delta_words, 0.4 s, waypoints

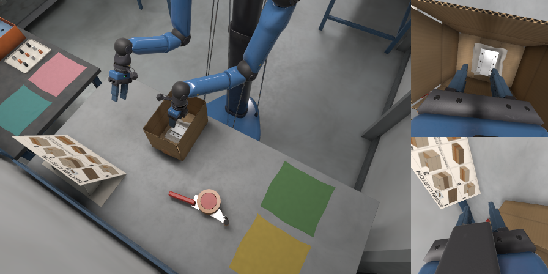R -440 963 667, -27 76 -59, 44 64 63, 41. L -195 1076 604, -24 97 -7, 46 18 87, 52. Base. Camera 1239, -4 90 43, 100 5 0

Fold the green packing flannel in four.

L left 1 up 99 near 22 tipnear 12 ccw 2 tipleft 6 close 7 B500500500
